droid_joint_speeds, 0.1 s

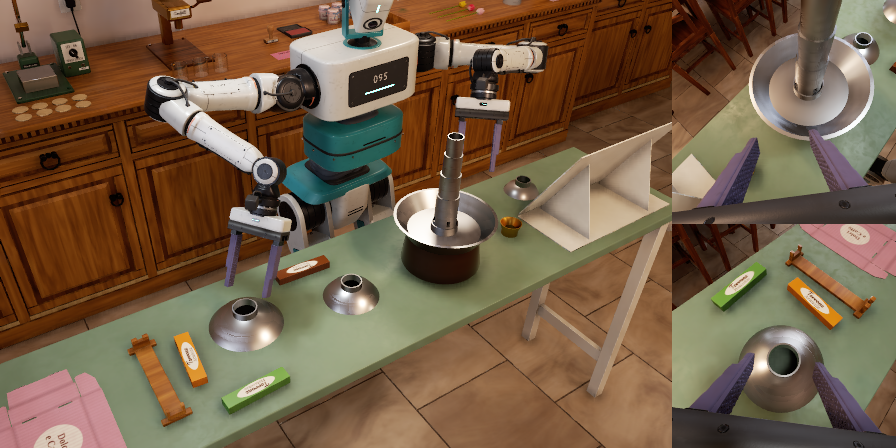R joints 23 104 -39 123 -120 71 97, 370 -554 95, 26 -44 -86, -87 -50 0, 82. L joints 91 46 -73 124 -96 79 32, 439 78 212, 34 -36 -87, -73 -68 0, 70. Torso joints 378. Base. Camera 1307 -1021 1017, -64 49 -59, 60 80 0

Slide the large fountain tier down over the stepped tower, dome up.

[0.00, 0.00, 0.00, 0.00, 0.00, 0.00, 0.00, 0.36, -0.30, 0.81, 0.07, 0.25, 0.04, -0.20, -0.46, 0.45, 0.000, 0.000, 0.000, 0.00]
